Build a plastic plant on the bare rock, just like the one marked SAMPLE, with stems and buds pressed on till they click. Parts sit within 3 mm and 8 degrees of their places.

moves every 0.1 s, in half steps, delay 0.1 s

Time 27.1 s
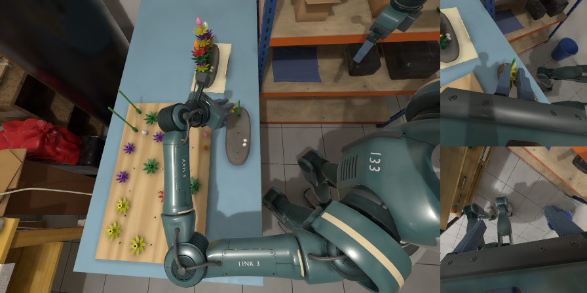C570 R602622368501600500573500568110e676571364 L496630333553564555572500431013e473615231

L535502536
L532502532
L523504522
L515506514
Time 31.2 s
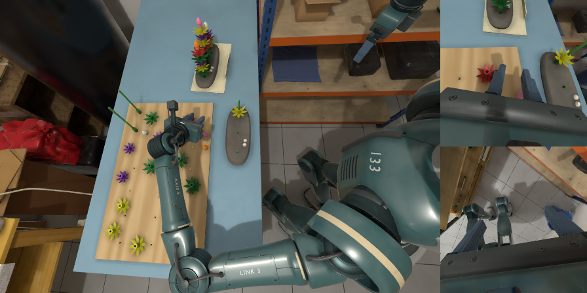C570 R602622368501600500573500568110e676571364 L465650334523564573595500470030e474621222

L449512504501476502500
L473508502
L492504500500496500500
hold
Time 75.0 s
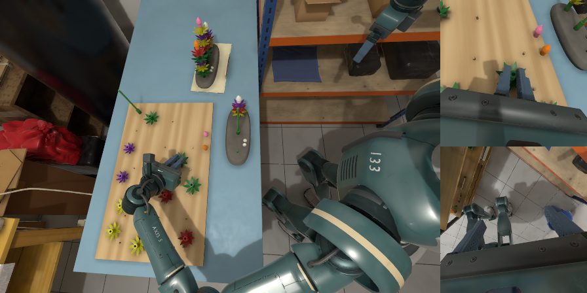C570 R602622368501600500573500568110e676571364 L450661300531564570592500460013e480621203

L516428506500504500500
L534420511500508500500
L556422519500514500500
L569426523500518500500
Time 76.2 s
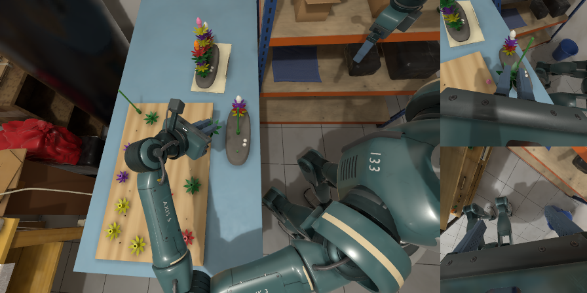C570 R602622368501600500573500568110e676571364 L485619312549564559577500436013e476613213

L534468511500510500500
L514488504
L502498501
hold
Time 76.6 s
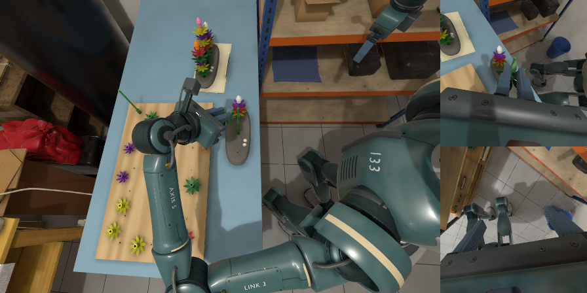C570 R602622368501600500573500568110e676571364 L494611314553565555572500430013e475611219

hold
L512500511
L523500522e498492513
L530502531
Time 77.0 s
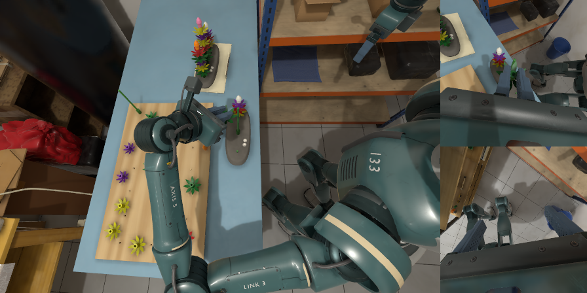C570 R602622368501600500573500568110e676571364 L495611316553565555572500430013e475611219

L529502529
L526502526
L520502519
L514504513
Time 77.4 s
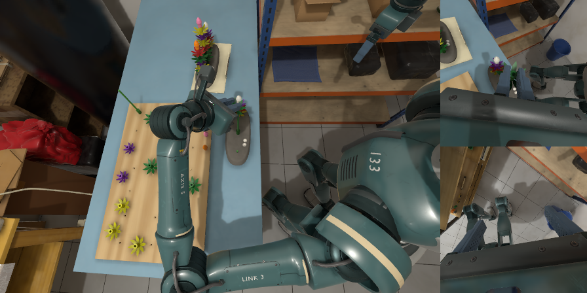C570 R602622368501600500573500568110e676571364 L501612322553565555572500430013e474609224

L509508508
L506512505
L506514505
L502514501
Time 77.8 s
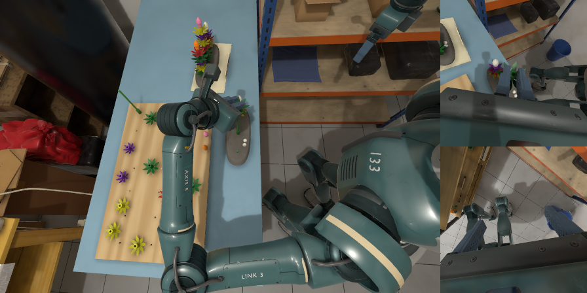C570 R602622368501600500573500568110e676571364 L503613323553565555572500430013e474610225

L500516500
hold
L500504500
hold
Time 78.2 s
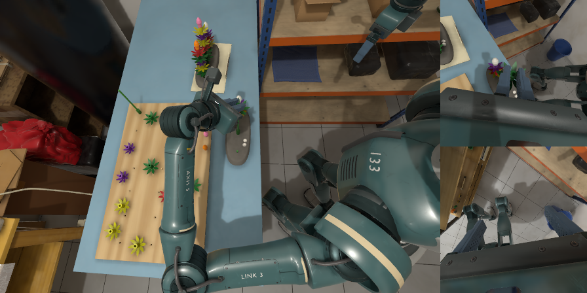C570 R602622368501600500573500568110e676571364 L503616324553565555572500430013e474611225

hold
L500522500
L500546500
L500570500
L500584500
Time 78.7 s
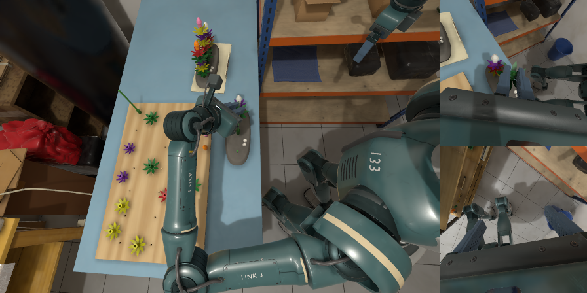C570 R602622368501600500573500568110e676571364 L503622324553564555572500431013e474613224

L499594498
L499596498
L502588499e504520486
L500576500
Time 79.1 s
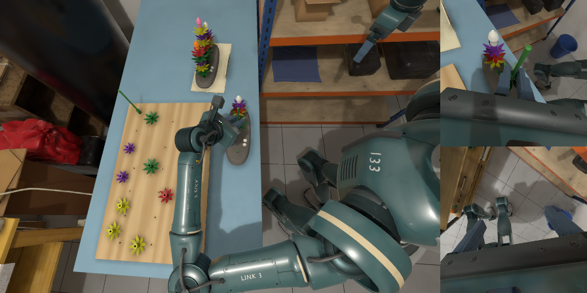C570 R602622368501600500573500568110e676571364 L503642323553564555572500430013e475619220

L500556500
L500538500
L500518500
L500506500
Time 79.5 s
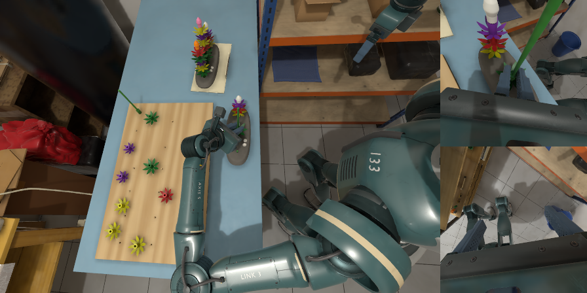C570 R602622368501600500573500568110e676571364 L503652324553564555572500430013e475622219

hold
hold
L500504500500500500517
hold
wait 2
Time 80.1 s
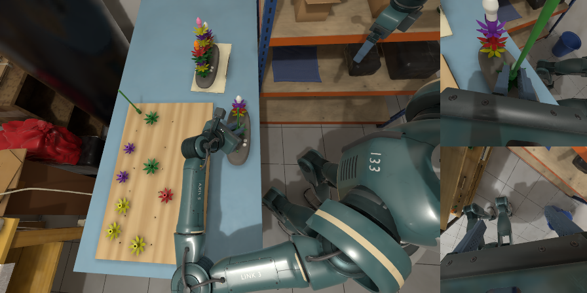C570 R602622368501600500573500568110e676571364 L503653323553564555572500430022e475623218

hold
hold
L494492493
L482478480
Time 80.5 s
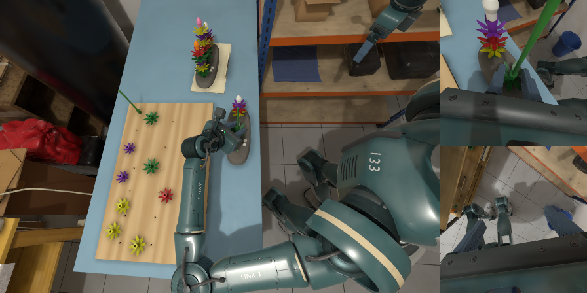C570 R602622368501600500573500568110e676571364 L503653323553564555572500430030e475623218

L465464464
L450454450
L440462438499504498500
L433482428499508498500
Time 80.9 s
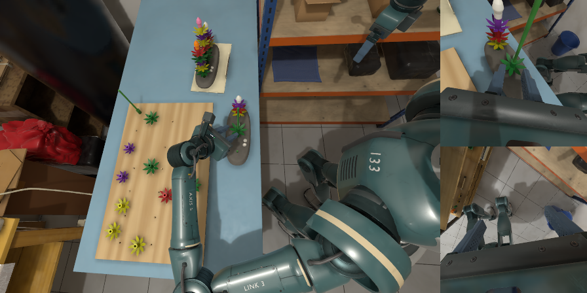C570 R602622368501600500573500568110e676571364 L495645315553564555572501430030e477620213

L430504423500512500500
L429516421500514500500
L431520420500514500500
L431522420498514501500
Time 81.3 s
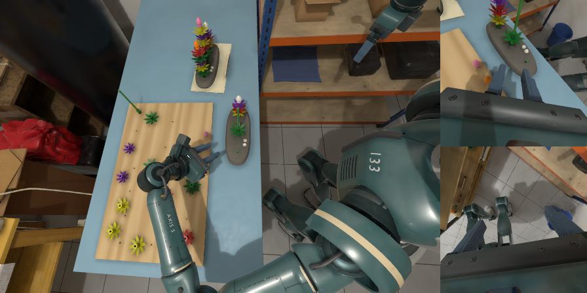C570 R602622368501600500573500568110e676571364 L480646299558564551566500425030e480619204

L429520421498516501500
L430520423500516500500
L433520426500514500500e497496505
L440520430498514501500
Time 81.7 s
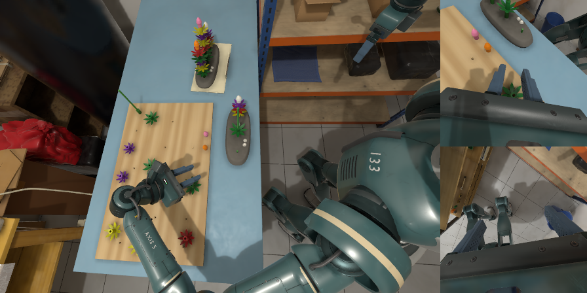C570 R602622368501600500573500568110e676571364 L466650282563564544557501418030e481619202

L456514450498510501500
L476510474
hold
hold
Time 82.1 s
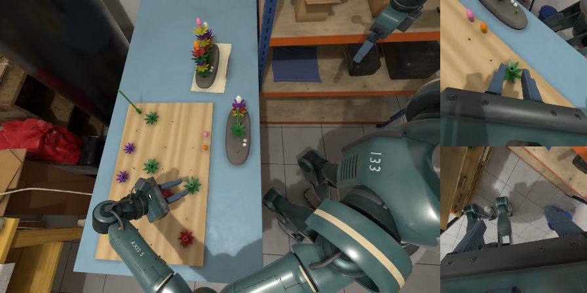C570 R602622368501600500573500568110e676571364 L458652273565564541553500415030e480619203

hold
hold
L508516506
L518530511
L520534513
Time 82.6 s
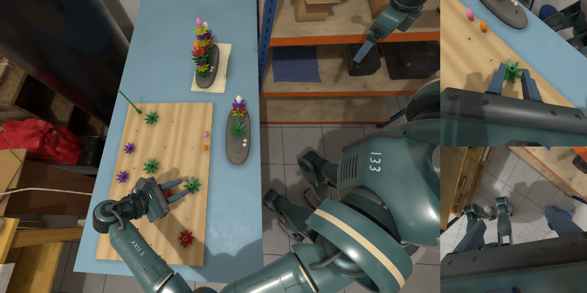C570 R602622368501600500573500568110e676571364 L458653274565564540553500415030e480619203

L518530511
L515526510
L513522509
L507512504
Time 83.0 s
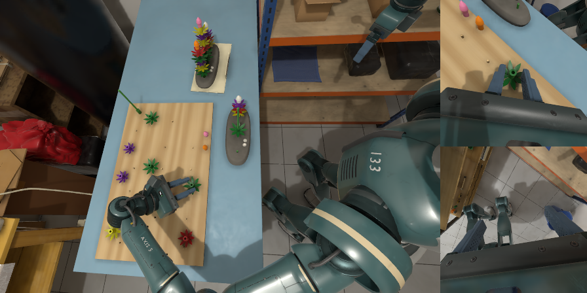C570 R602622368501600500573500568110e676571364 L462660276565564540553500415030e481620202

hold
hold
L500500500500500500470
hold
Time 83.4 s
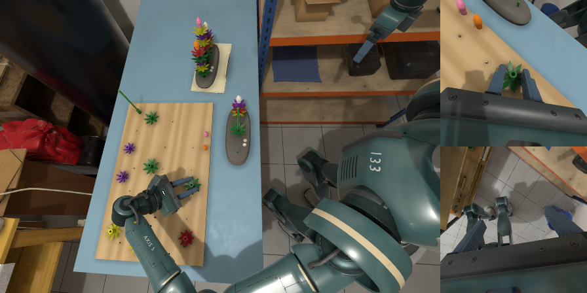C570 R602622368501600500573500568110e676571364 L463661277565564540553500415030e481620202

hold
hold
hold
hold
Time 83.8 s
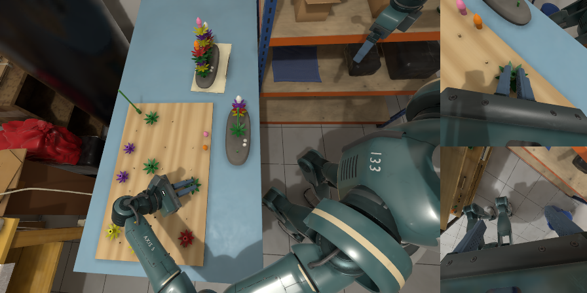C570 R602622368501600500573500568110e676571364 L463661277565564540553500415012e481620202

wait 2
L501476502
L501448504
L513426515500498500500
L526420532500494500500
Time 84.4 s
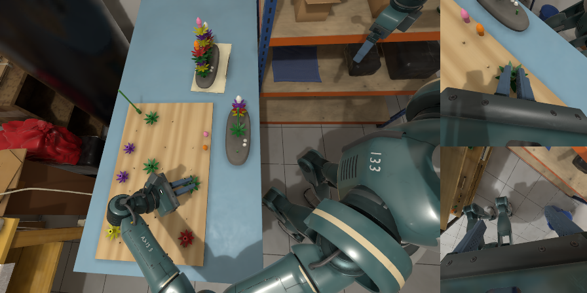C570 R602622368501600500573500568110e676571364 L464654277565564541553500415012e481619202

L542422550500490500500
L551428562502488499500
L555432567502488499500
L555432567500488500500
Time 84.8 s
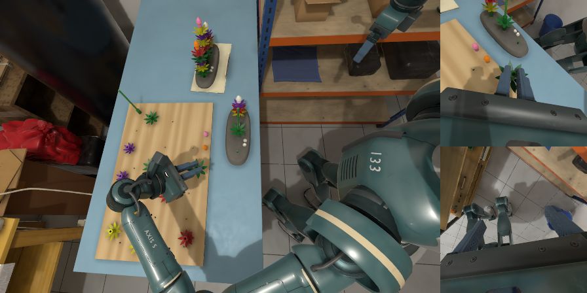C570 R602622368501600500573500568110e676571364 L473638288562565545559500419012e480617202

L555430567500486500500e488482522
L555430565502486499500e488480529
L555430565501488498500
L554434565499488498500
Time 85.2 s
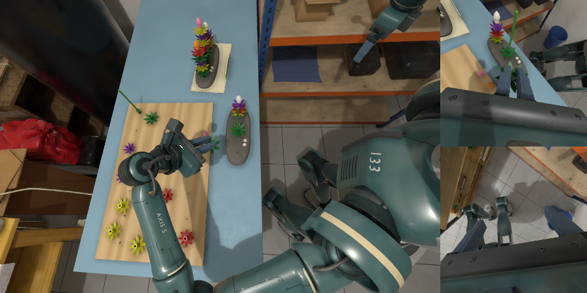C570 R602622368501600500573500568110e676571364 L484624302557565551566500425012e478614207

L549440561500488500500
L542448550502490499500
L525470530502494499500
L510488512
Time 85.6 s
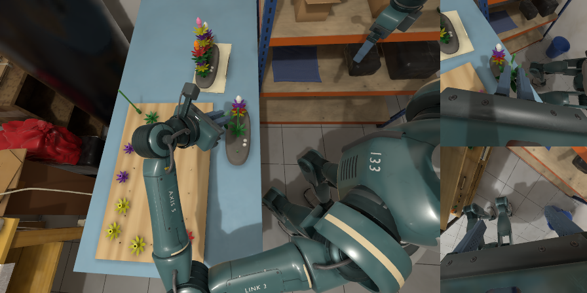C570 R602622368501600500573500568110e676571364 L494612314554564555572500430012e475611217

hold
hold
hold
L515502516
L530502531
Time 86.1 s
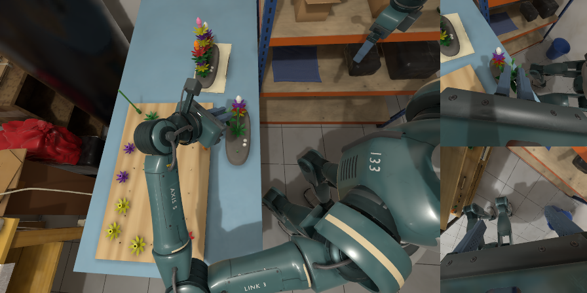C570 R602622368501600500573500568110e676571364 L494611314553564555572500431012e475610218

L536502537
L530502533
L521506523
L515508514
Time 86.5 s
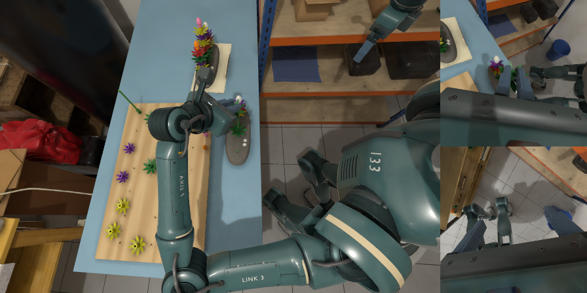C570 R602622368501600500573500568110e676571364 L501612321553564555572500431012e474610224

L510512507
L507514504
L502514501
L498514501
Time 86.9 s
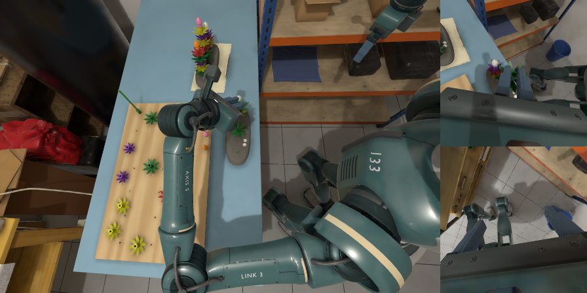C570 R602622368501600500573500568110e676571364 L503614323553564555572500431012e473611225

L500512500
hold
hold
hold
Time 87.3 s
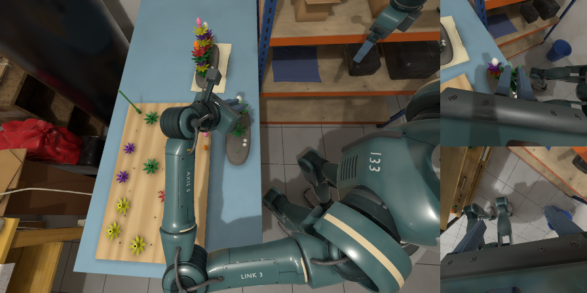C570 R602622368501600500573500568110e676571364 L503616323553564555572500431012e474612225

L500516500
L500538500
L500560500
L500572500
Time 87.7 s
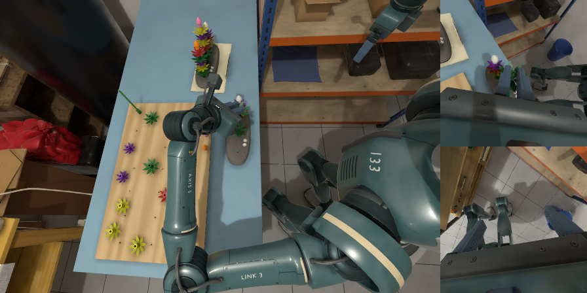C570 R602622368501600500573500568110e676571364 L503621323553564555572500431012e474613224

L500580500e505522480
L499582498e505516480
L500574500e504516484
L500564500e504520491
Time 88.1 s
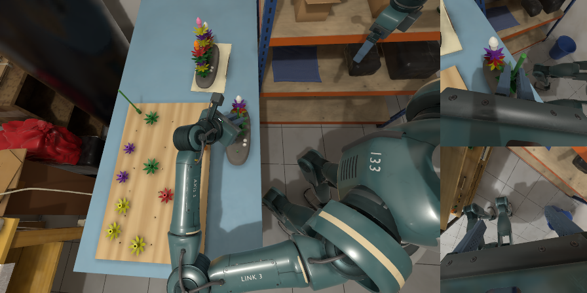C570 R602622368501600500573500568110e676571364 L503638323553564555572500431012e475618220

L500546500
L500530500
L500516500
hold
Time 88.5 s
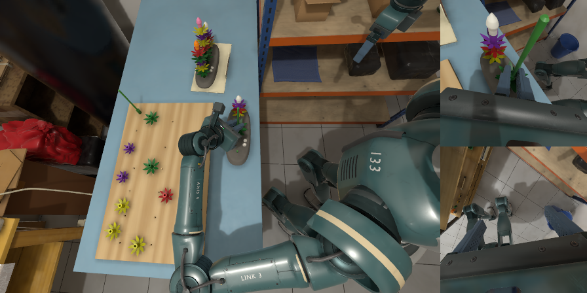C570 R602622368501600500573500568110e676571364 L503646324553564556572500431012e475621219

hold
L500506500498500501518
hold
hold
hold
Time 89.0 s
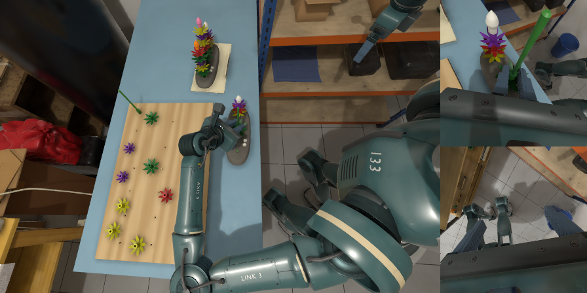C570 R602622368501600500573500568110e676571364 L503647323553564555572500431022e475621219

L498496499
L488484487
L474472474
L459460458500498500500
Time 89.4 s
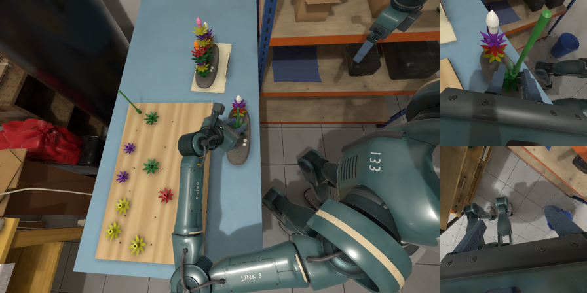C570 R602622369501600500573500568110e676571364 L502646323553564555572500431030e475621218

L447456447
L433470436500496500500
L425492430500494500500
L423512429500492500500
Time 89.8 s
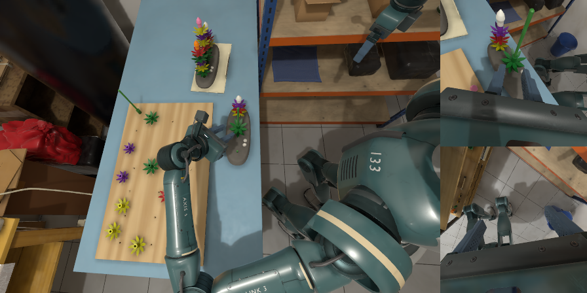C570 R602622368501600500573500568110e676571364 L492638312552564556573500432030e478618209

L422520431500492500500
L422524431500492500500
L422524431500490500500
L422524431498490501500
